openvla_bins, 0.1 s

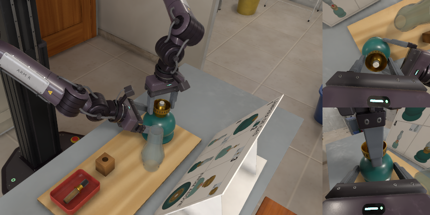R -28 40 1037, 77 20 60, 36 64 -68, 101. L 0 -1 1014, -11 75 65, -88 23 -42, 68. Base. Camera 784, 11 -75 -65

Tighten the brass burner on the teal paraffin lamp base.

128 128 128 128 128 128 213 128 128 128 132 98 102 157 128 128 128
